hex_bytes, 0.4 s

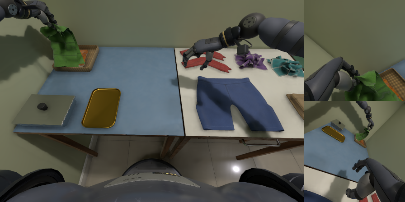R 190 384 439, -13 99 4, -96 -14 26, 60, tips 15 9 124, 24 84 125, 6 84 125, -10 40 66, -22 39 59. L -470 298 625, -8 92 37, 6 38 -92, 0, tips 16 -36 125, 25 -49 125, 7 -47 126, -10 -43 56, -22 -42 51. Base. Head 0 57. Camera 507, 0 84 54, 100 0 0

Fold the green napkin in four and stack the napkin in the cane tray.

8008008008008008005E880080080080080080080080080080080080080080080081F7B983985E7CA86CFF2800800800800800800800800800800800800800800800800800800800800
